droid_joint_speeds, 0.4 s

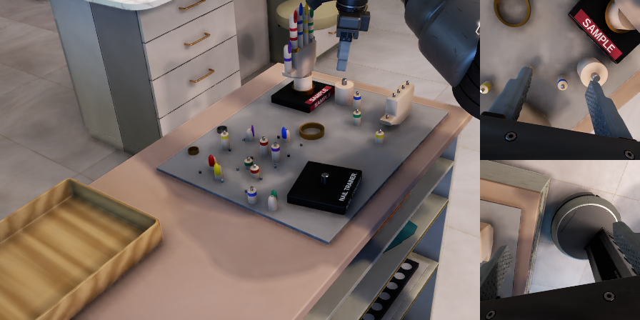R joints 132 34 -110 131 -70 29 -131, 400 -220 260, 0 0 -100, -68 -73 0, 110. L joints 112 -4 -126 69 -67 27 33, 617 71 153, 8 11 -99, 77 -64 -1, 60. Torso joints 741. Camera -331 851 708, 74 -38 -56, -51 -86 -8

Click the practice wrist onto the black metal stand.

[0.00, -0.01, 0.00, 0.00, 0.00, 0.00, 0.01, 0.00, -0.40, -0.52, -0.44, -1.04, 0.05, 0.35, -0.19, 0.46, 0.000]
